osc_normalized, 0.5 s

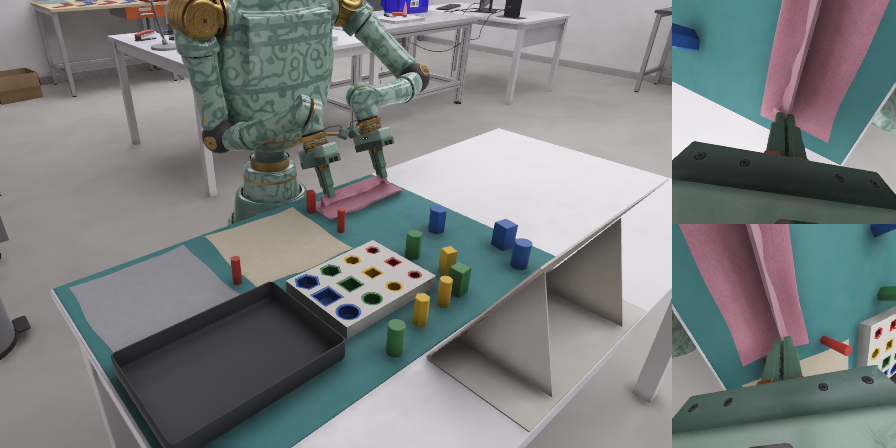R 403 -94 803, 42 0 -91, 91 0 42, 2. L 404 98 801, 42 -1 -91, -91 0 -42, 2. Base. Camera 1281 -857 1367, -65 58 -49, 66 75 1

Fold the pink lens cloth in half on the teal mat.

[-0.076, 0.003, -0.132, -0.005, -0.119, 0.005, 0.93, -0.078, 0.003, -0.130, 0.001, -0.116, -0.002, 1.00, 0.000, 0.000, 0.000]
